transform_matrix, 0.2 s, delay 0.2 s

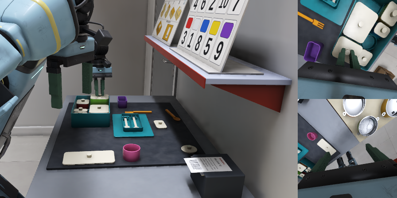R 311 -332 1140, -1 0 -100, -45 -90 1, 110. L 362 329 945, 3 -19 -98, -97 -25 1, 15. Base. Camera 375 -954 1330, 16 94 -30, 99 -15 5
right matrix: 0.895 -0.446 -0.008 0.311 -0.446 -0.895 -0.003 -0.332 -0.006 0.007 -1.000 1.140; gripper: 0.110
left matrix: 0.245 -0.969 0.034 0.362 -0.950 -0.247 -0.192 0.329 0.194 0.015 -0.981 0.945; gripper: 0.015
base: 0.000 0.000 0.000

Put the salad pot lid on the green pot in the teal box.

left matrix: 0.245 -0.969 0.036 0.362 -0.950 -0.247 -0.192 0.328 0.195 0.013 -0.981 0.919; gripper: 0.000
